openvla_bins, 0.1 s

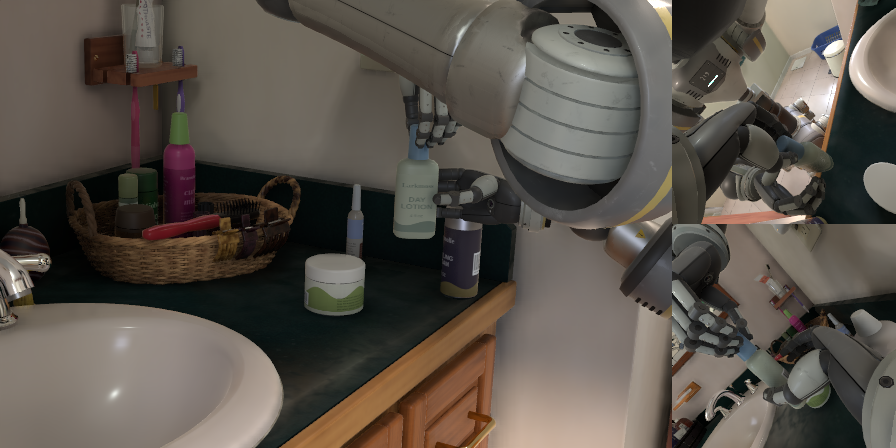R 107 -39 1316, -88 11 -46, -47 -30 83, 49, tips 13 8 105, 17 70 105, 3 70 105, -11 70 102, -23 72 92. L 96 -101 1289, -6 97 22, -34 -22 91, 15, tips 12 -25 104, 17 -53 105, 4 -51 105, -11 -47 102, -23 -49 92. Camera 1318, 4 -96 -26

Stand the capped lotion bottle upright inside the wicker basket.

128 128 128 128 128 128 155 128 128 128 128 128 128 128 128 128 128 128 128 128 128 128 117 125 126 128 118 125 0 128 128 128 128 128 128 128 128 128 128 128 128 128 128 128
